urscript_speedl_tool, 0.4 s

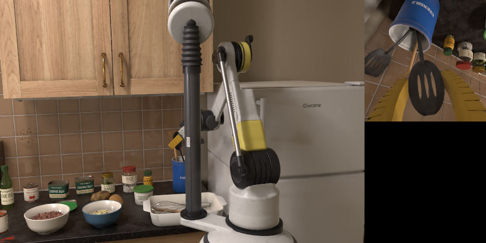R -35 360 1753, -43 56 71, -62 39 -68, 62. Camera 625, 0 15 99, 100 2 0

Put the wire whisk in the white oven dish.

speedl(in_tool([0.005, -0.032, -0.015, 0.09, -0.01, 0.27]), a=5)
rq_move(136)
